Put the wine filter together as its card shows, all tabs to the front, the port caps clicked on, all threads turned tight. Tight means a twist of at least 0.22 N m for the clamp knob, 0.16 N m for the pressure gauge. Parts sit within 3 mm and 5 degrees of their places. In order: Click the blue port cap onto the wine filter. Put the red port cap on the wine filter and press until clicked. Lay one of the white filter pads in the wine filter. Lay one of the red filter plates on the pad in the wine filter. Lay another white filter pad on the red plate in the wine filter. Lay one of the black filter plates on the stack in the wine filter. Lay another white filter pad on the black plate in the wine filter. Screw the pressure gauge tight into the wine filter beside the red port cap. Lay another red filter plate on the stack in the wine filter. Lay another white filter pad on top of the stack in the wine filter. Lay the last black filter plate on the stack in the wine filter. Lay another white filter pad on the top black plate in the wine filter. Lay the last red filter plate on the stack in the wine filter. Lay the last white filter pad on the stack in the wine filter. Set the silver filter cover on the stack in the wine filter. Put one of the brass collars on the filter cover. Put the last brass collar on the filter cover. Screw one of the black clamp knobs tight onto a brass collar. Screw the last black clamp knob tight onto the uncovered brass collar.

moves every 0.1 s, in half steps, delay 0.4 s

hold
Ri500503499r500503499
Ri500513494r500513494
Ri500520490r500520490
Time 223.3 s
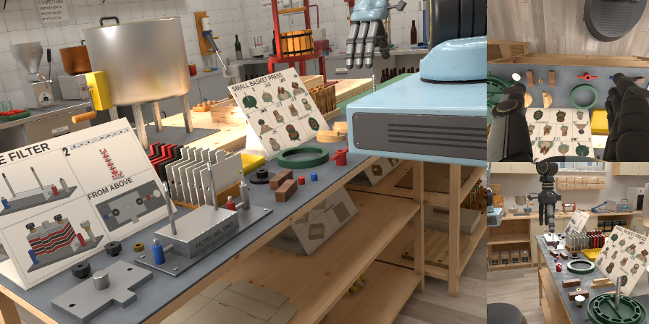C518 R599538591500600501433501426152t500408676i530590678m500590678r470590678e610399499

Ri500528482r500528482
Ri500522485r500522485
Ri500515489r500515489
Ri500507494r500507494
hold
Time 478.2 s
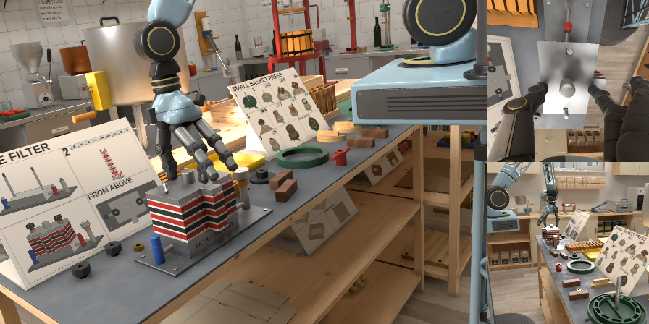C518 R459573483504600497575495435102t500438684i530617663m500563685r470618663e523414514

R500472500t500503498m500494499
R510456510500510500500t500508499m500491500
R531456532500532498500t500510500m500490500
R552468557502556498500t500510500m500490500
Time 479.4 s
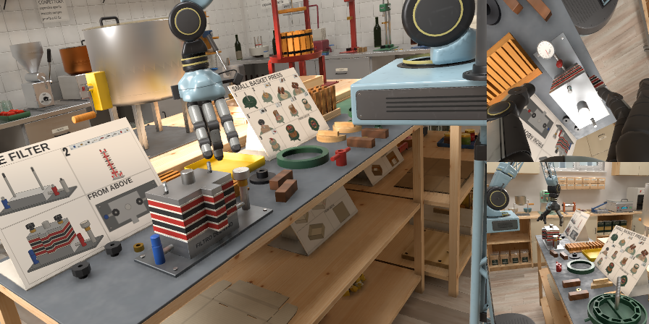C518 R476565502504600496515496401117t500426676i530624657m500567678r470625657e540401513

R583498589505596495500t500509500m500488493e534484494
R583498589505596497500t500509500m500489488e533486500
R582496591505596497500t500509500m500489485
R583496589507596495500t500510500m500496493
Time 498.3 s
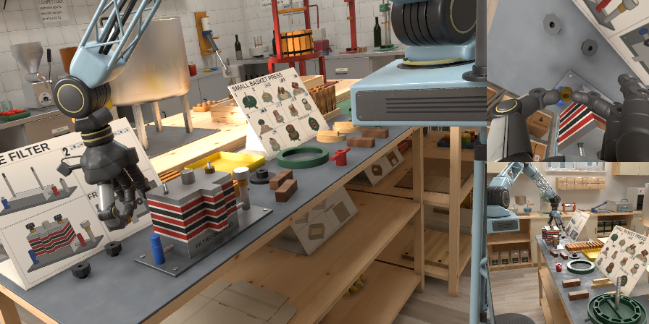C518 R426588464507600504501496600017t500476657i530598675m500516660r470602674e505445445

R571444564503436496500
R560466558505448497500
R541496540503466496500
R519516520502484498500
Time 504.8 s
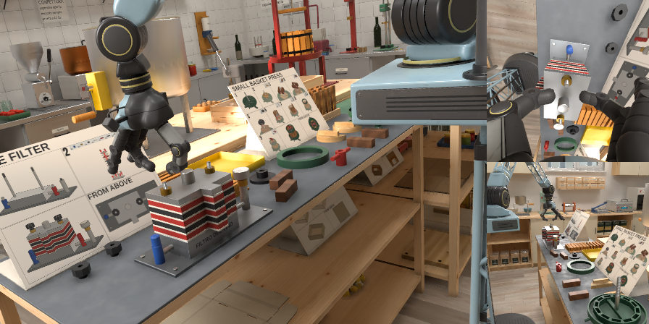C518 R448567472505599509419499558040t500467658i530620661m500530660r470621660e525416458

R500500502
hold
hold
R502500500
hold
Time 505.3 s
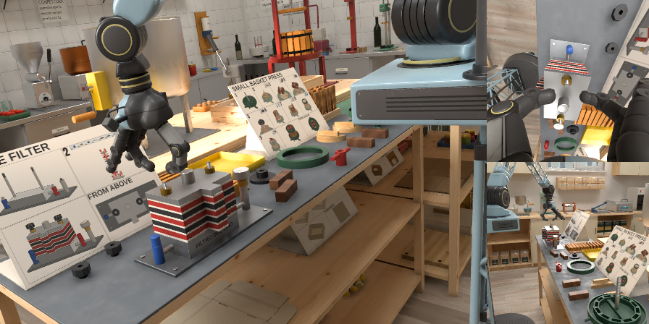C518 R448568472505599509419499558040t500467658i530623659m500530660r470625657e525416458

hold
Rt500498503m500502503
Rt500489511m500515512
Rt500464520m500537519
Rt500450517m500546516
Rt500453508m500539507
Rm500521500
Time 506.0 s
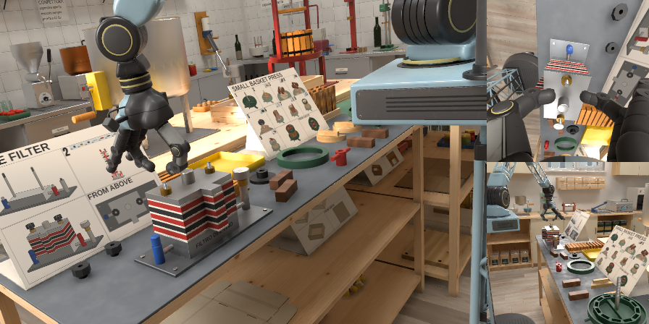C518 R448568472505599509419499558041t500467658i530623659m500531661r470625657e525416458

Rt500486497m500513498
Rt500495498
hold
R496502491500492500500t500502499m500496499
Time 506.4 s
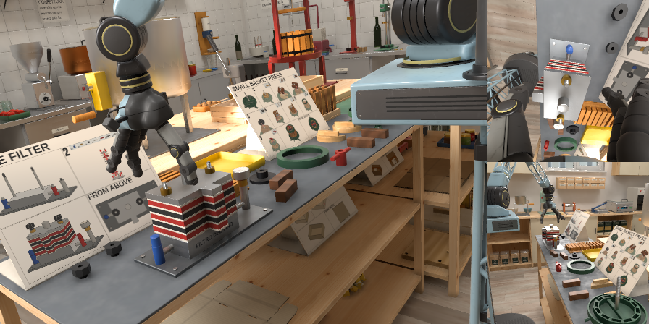C518 R448568472505599509419499558133t500421679i530623659m500578680r470625657e525416458

R489508473498476500500t500506500m500492500
R479516451496458497500t500509499m500489499
R470522433494442497500t500510499m500490499
R458528421494426497500t500509499m500490499
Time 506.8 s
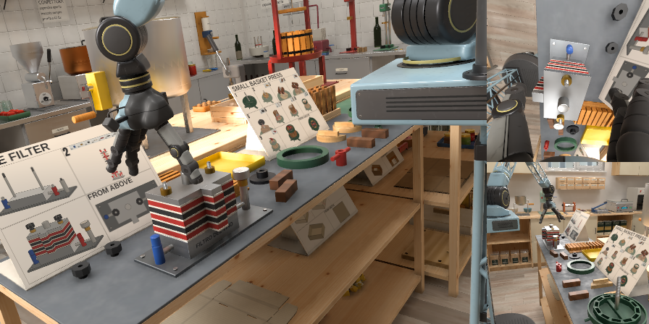C518 R448568472505599509419499558152t500409677i530623659m500591678r470625657e525416458

R451530417493412497500t500508500m500490500
R443534424493406497500t500507500m500489500
R436534439491404496500t500507500m500489501
R432536461491404496500t500507499m500488500e443554530
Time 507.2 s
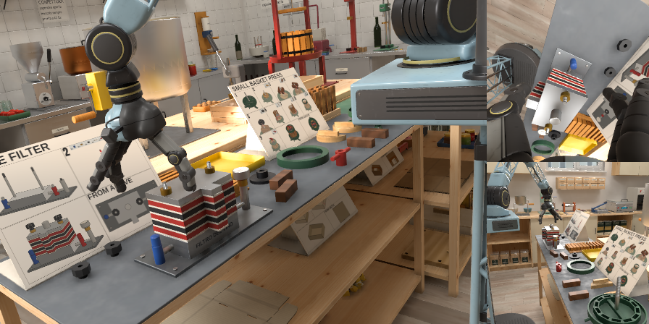C518 R444570463505600508406502534138t500418676i530623659m500578678r470625657e521418458

R426536482492404499500t500508499m500488500
R422536505492404500500t500508500m500488500
R418532527494408501500t500508500m500489500
R416532545494412501500t500509500m500489500
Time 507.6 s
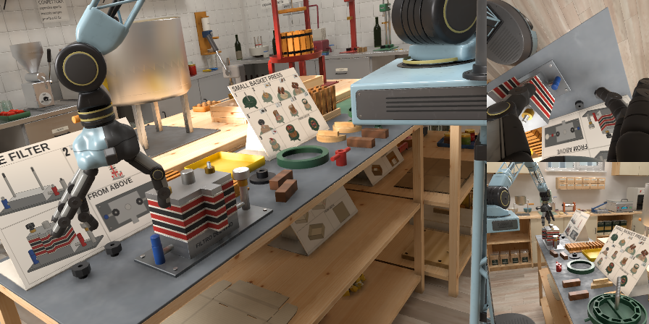C518 R431578446504600506408505462114t500427676i530623659m500564678r470625657e512428460

R419530554494416501500t500509500m500495500
R422532556494420501500t500510500m500495500
R436540549495436503500t500510500m500496500
R454550536497454504500t500510500m500496500
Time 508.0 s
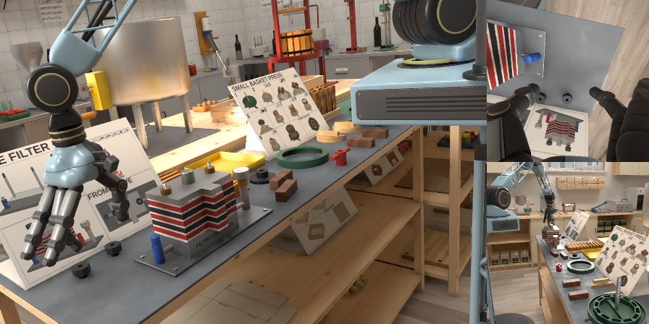C518 R417584447502600504445504416094t500435676i530623659m500552678r470625657e500440470

R476546518498474502500t500510500
R491534506t500502500i500501499m500495500
R500518502t500509499i500499501m500484497r500497503
Rt500502500i500502498m500499500r500500499
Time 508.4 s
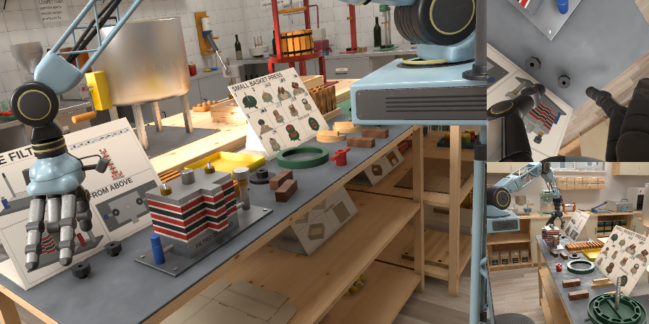C518 R400593458501600501501501400075t500446676i530623659m500544678r470625657e490454484

Rt500503500i500502498m500501500r500500499
Rt500501500m500508501r500502498
Ri500503497
Rt500501500
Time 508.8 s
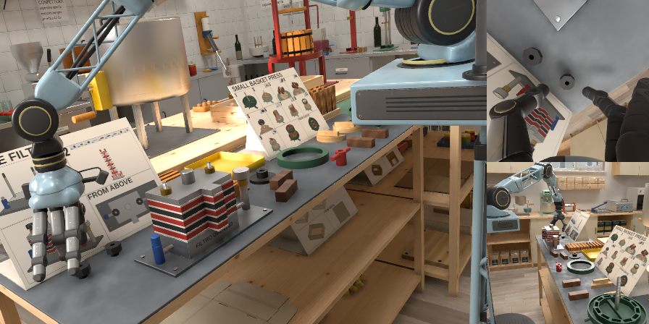C518 R398599460500600500509500400057t500454676i530622659m500535677r470624658e486461487

hold
hold
R500514500t500502500i500503497m500498500
R498530502t500505500m500495500
R498544502t500509500m500491500
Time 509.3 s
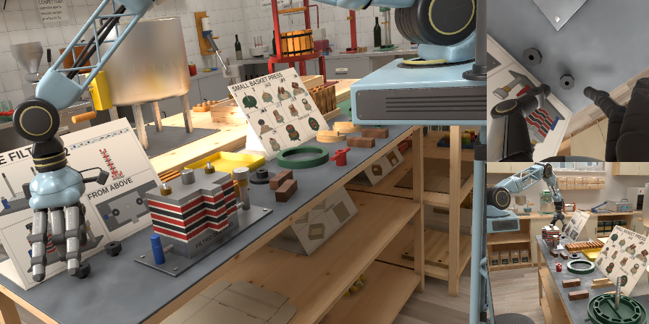C518 R398599460500600500509500400062t500455676i530622659m500541678r470625656e487461487

R498544502t500511500i500503497m500489500
R500536500t500512500m500489500
R500524500502500502500t500512500m500490500
R500512500t500503499i500503497m500496499r500499501
Rt500509498i500501499m500486496r500495505
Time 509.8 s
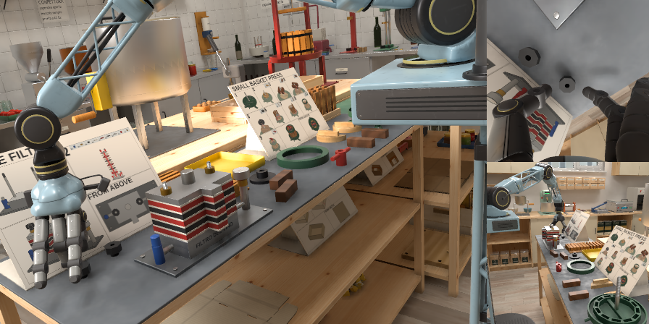C518 R397604460500600500509500400055t500459676i530621660m500537678r470625656e485464487

Rt500516495i500498502m500475491r500493506
Rt500521492i500494504m500469487r500493506
Ri500493505r500492506
Rt500522492i500493505m500470487r500492506
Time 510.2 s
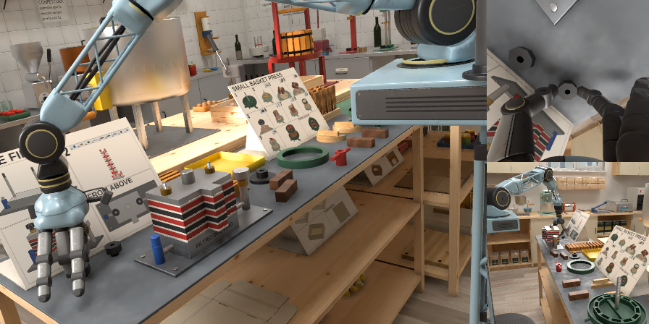C518 R397610460500600501509501400033t500470676i530621661m500526678r470625657e484468486

Rt500521493i500492505m500469487r500492506
Ri500492505r500492505
Ri500492505r500492505
Ri500492505r500493505
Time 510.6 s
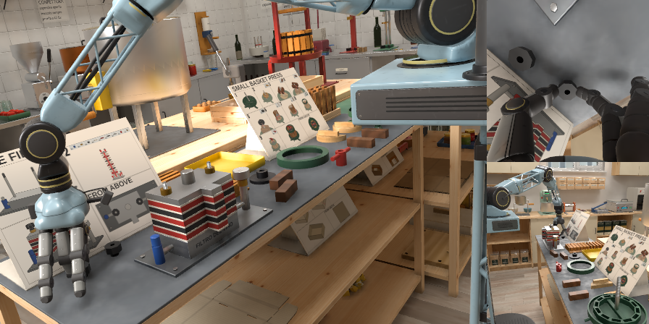C518 R397610460500600501509501400029t500472675i530616664m500524677r470618662e484468486

Ri500493504r500492504
Rr500495502
R500496500r500500499
R500480500i500498501r500497501
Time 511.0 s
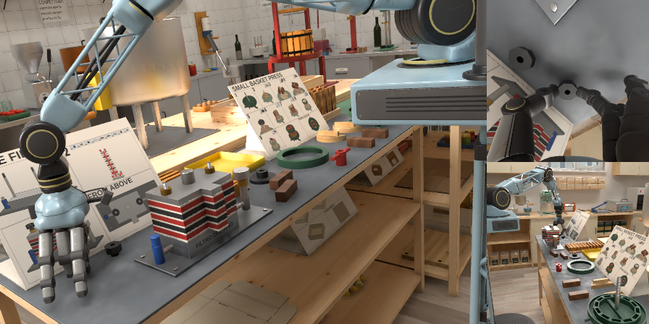C518 R397610460500600501509501400029t500472675i530606671m500524677r470607670e484468486

R502456502r500494503
R503428505500498500500
R507408507500496500500
R515390515498488500500
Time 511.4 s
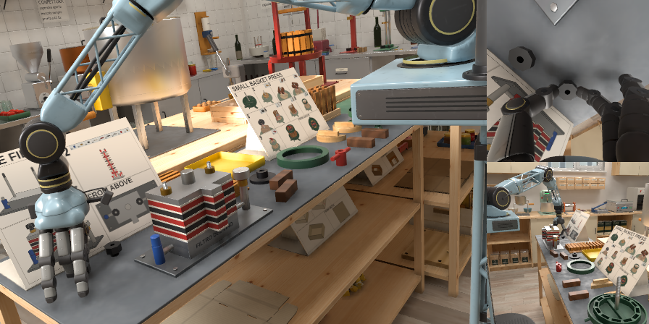C518 R397610460500600501509501400029t500472675i530599675m500524677r470601674e484468486

R524380525498482498500
R534376537500476498500
R542384547500470498500e556408539
R561412563500454498500
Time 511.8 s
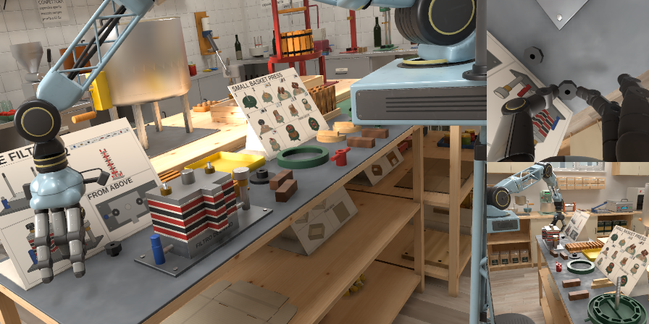C518 R398597461499600501510501401029t500472675i530598675m500524677r470595676e487459487

R581442578500442498500
R598470586500432498500
R607482579500428498500
R616494567500426498500
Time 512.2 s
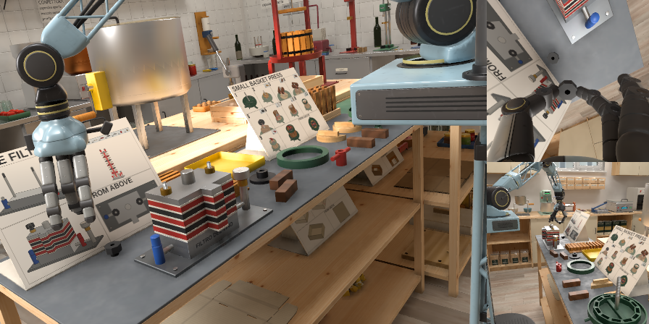C518 R404573467499600500526501404029t500472675i530598675m500524677r470595676e497440495

R619498557498426498500
R626492544498428498500
R628482534500430498500
R626470522500434498500
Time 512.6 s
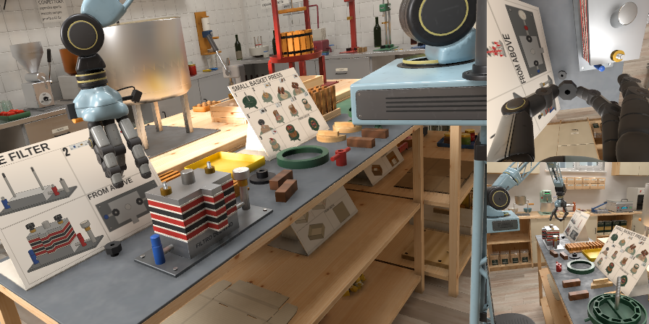C518 R423564483499600501566501425029t500472675i530598675m500524677r470595676e511424510

R617466514500438498500
R598476510498448498500
R578494507498460498500
R544514504498476498500
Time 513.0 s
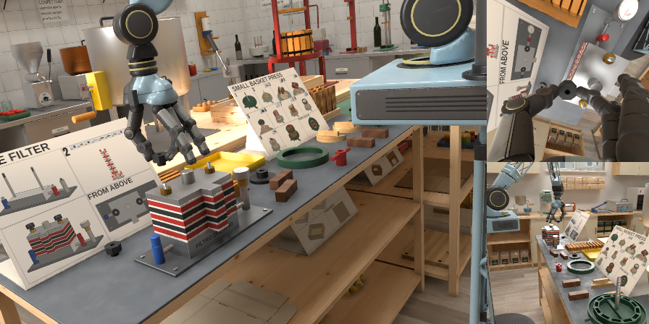C518 R448562493499600500595501467029t500472675i530598675m500524677r470595676e527413521

R518524501
R502518500
hold
hold
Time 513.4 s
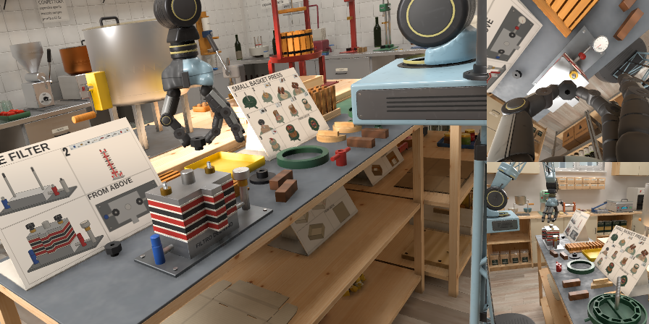C518 R469558495498600500600502505029t500472675i530598675m500524677r470595676e542404526

hold
hold
hold
hold
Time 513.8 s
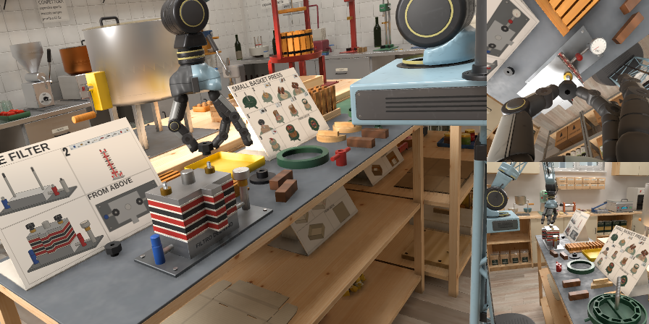C518 R471561495499600499600501509029t500472675i530598675m500524677r470595676e541405527

R500500500e499494484
Re500490469
R500500498e501488464
Re500490465
Re500490465
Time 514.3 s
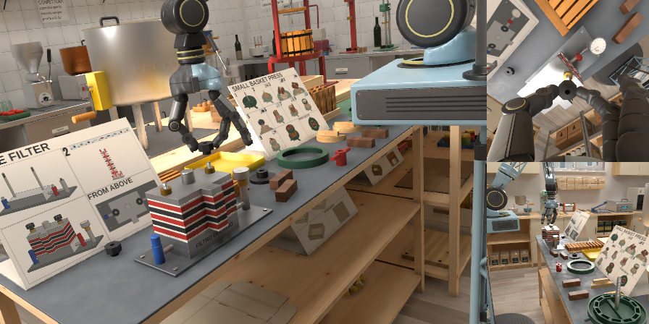C518 R471561495499600499600501509029t500472675i530598675m500524677r470595676e541405527

Re500490465
Re500492465
Re500492465
Re500494465
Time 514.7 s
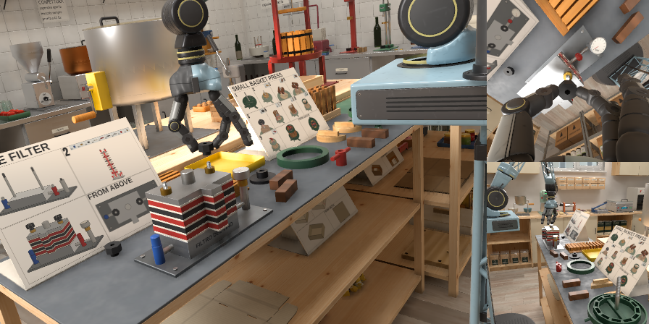C518 R471561495499600499600501509029t500472675i530598675m500524677r470595676e541403520

Re500494467
Re500494469
hold
hold
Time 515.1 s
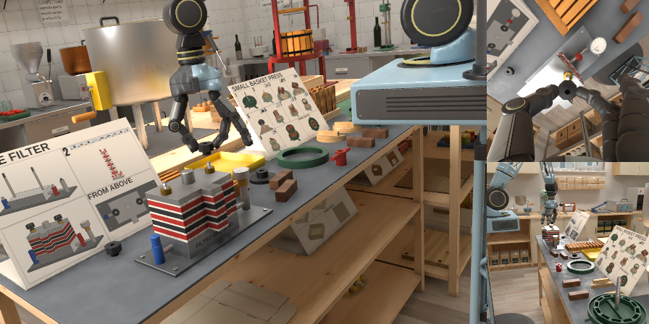C518 R471561495499600499600501509029t500472675i530598675m500524677r470595676e541401514

hold
hold
hold
hold
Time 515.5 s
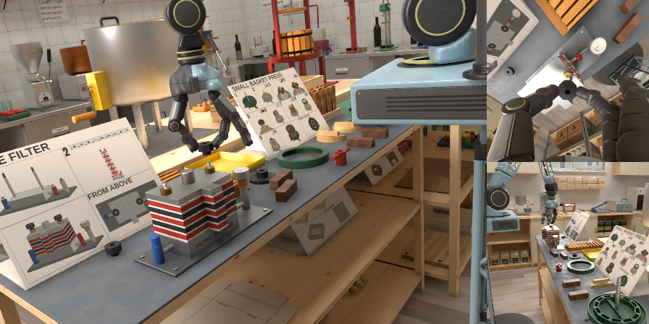C518 R471561495499600499600501509029t500472675i530598675m500524677r470595676e541400508

R501510504502500500500e493508507
R500522510e483514517
R500526510502500498500e480516521
R499518506e485512515
R500510502e492508509
R500502500e497502504
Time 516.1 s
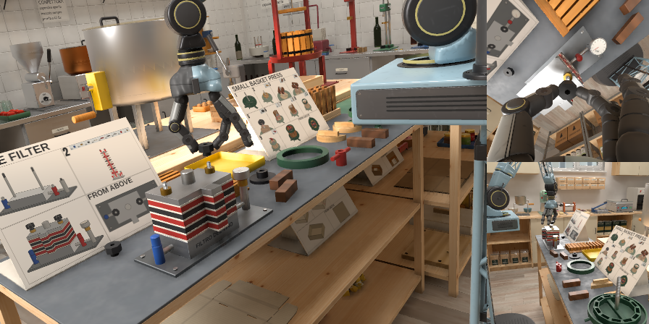C518 R471562495499600500600501509029t500472675i530598675m500524677r470595676e540400508

hold
hold
hold
R500504500
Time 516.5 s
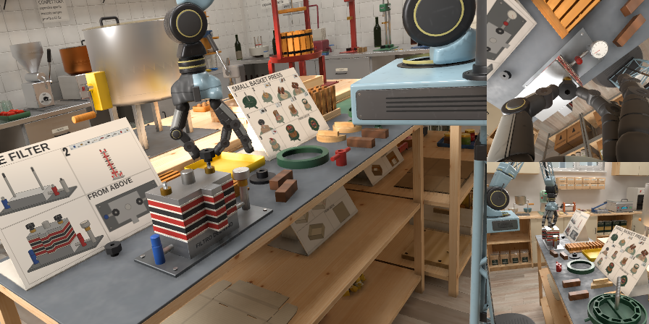C518 R471566497500600501600500509029t500472675i530598675m500524677r470595676e537403512

R500508500e496506511
R500510500e493508515
R500508502e495508515
R500508500e493506515
R502510500e493508515
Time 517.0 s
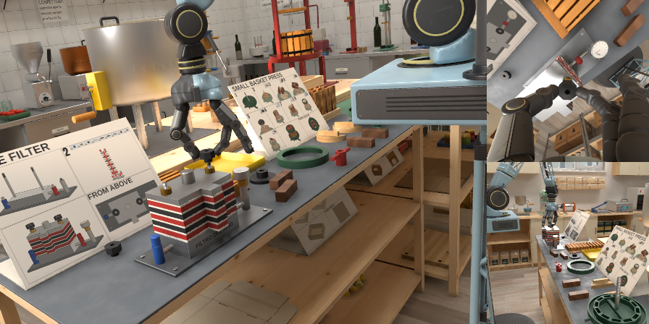C518 R471566497500600501600500509029t500472675i530598675m500524677r470595676e537403512

R502510500e493506515
R500508500e495506513
R500500500e501498496
hold
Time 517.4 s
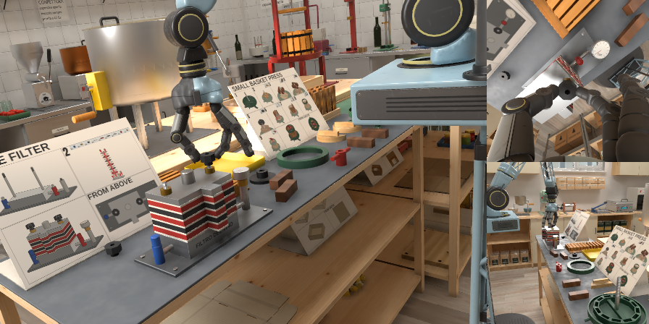C518 R471568496500600501600500509029t500472675i530598675m500524677r470595676e535405515

hold
hold
hold
hold
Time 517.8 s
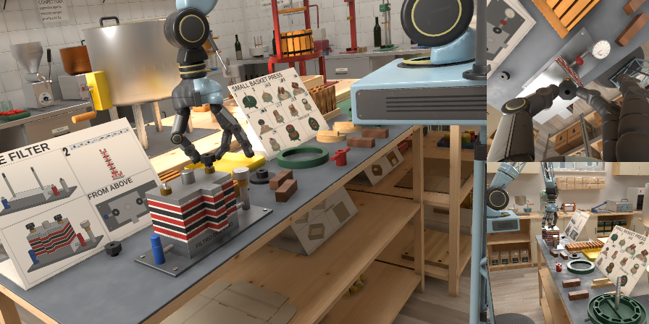C518 R471568496500600501600500509029t500472675i530598675m500524677r470595676e535405517

R502500502500508500500e500502510
R500500502498520500500t500520493i500499500m500470488e501504516
R500500502498542500500
R500500500500562500500
